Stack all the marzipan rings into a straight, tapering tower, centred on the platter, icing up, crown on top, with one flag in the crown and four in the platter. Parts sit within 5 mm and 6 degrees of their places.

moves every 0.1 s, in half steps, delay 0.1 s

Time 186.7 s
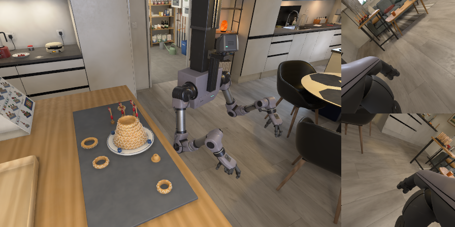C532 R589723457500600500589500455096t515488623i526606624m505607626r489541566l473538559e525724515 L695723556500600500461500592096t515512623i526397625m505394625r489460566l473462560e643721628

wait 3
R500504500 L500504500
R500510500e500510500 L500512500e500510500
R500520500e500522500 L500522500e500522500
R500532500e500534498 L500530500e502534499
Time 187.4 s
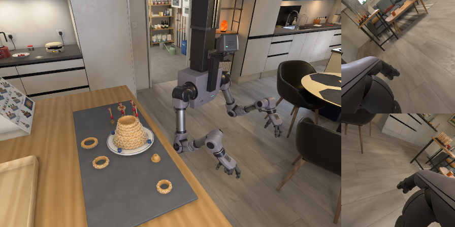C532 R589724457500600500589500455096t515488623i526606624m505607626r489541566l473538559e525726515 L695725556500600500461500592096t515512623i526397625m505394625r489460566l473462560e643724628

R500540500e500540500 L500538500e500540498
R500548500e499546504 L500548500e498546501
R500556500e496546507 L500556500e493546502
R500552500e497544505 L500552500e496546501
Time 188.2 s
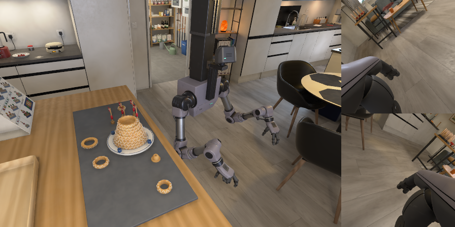C532 R589743457500600500589500455096t515488623i526606624m505607626r489541566l473538559e525744516 L695743556500600500461500592096t515512623i526397625m505394625r489460566l473462560e642742628

R500542500e500542500 L500542500e500542500
R500542500e500544500 L500542500e500544500
R500544500e500544500 L500544500e500544500
R500544500e500542500 L500544500e500542500
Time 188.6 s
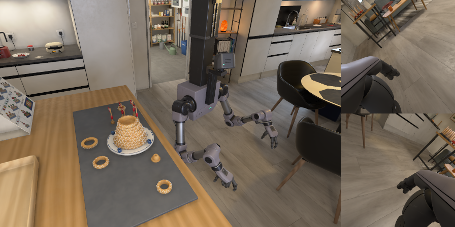C532 R589752457500600500589500455096t515488623i526606624m505607626r489541566l473538559e525753516 L695752556500600500461500592096t515512623i526397625m505394625r489460566l473462560e642750628

R500544500e500542500 L500542500e500542500
R500542500e500542500 L500542500e500542500
R500542500e500542500 L500544500e500544500
R500542500e500542500 L500542500e500542500
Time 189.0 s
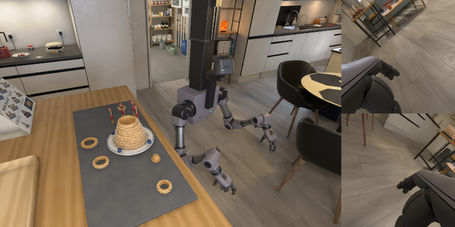C532 R589761457500600500589500455096t515488623i526606624m505607626r489541566l473538559e525762516 L695761556500600500461500592096t515512623i526397625m505394625r489460566l473462560e642759628

R500542500e500542500 L500542500e500542500
R500540500e500542498 L500540500e502542500
R500540500e500542498 L500540500e500542500
R500542500e500544500 L500542500e500544500
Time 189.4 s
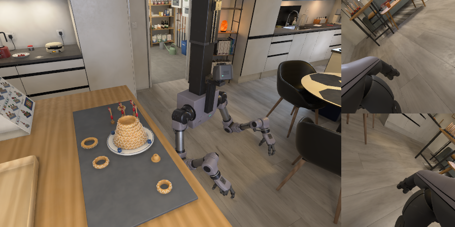C532 R589770457500600500589500455096t515488623i526606624m505607626r489541566l473538559e525771516 L695770556500600500461500592096t515512623i526397625m505394625r489460566l473462560e642768628

R500542500e500542500 L500542500e500542500
R500540500e500542498 L500542500e502542500
R500534500e501540494 L500532500e504540499
R500522500e501530494 L500520500e507530498
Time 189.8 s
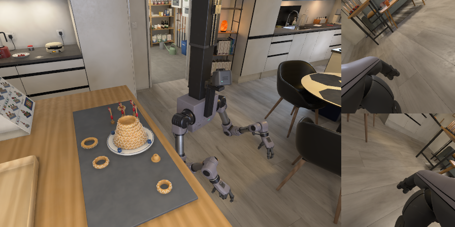C532 R589778457500600500589500455096t515488623i526606624m505607626r489541566l473538559e525779515 L695779556500600500461500592096t515512623i526397625m505394625r489460566l473462560e643777628

R500510500e501516496 L500510500e504516499
hold
hold
L500502500
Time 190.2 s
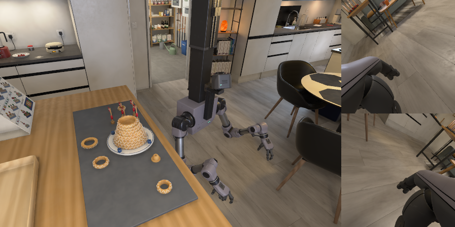C532 R589780457500600500589500455096t515488623i526606624m505607626r489541566l473538559e525781514 L695780556500600500461500592096t515512623i526397625m505394625r489460566l473462560e643779628

hold
hold
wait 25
R483522510500512500500
R466546523500524500500
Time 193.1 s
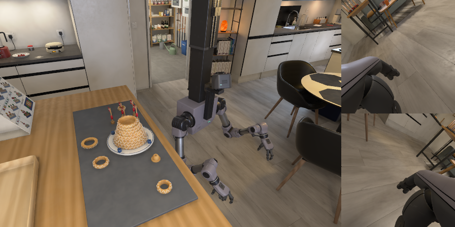C532 R588782457500600500588500452096t515488623i526606624m505607626r489541566l473538559e524782516 L695780556500600500461500592096t515512623i526397625m505394625r489460566l473462560e643779628

R448568535500534500500
R439580539500540500500
R437584538500542500500
R440584537500544502500
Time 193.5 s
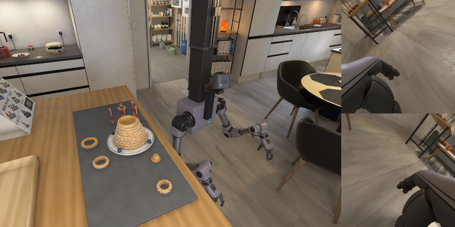C532 R576797465500600500572500430096t515488623i526606624m505607626r489541566l473538559e513786536 L695781556500600500461500592096t515512623i526397625m505394625r489460566l473462560e643779628

R442582535500544502500
R442582535500544500500
R442582533500544500500
R442582533500544502500
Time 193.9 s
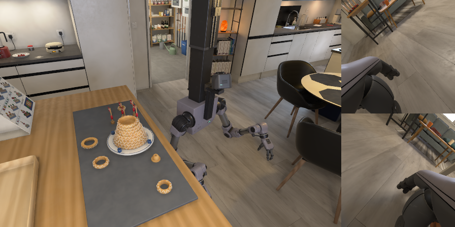C532 R564814472500600500546500411096t515488623i526606624m505607626r489541566l473538559e506785557 L695780556500600500461500592096t515512623i526397625m505394625r489460566l473462560e643779628

R442586533500544502500
R445586532500544500500
R443590531500544500500
R441594531500544500500
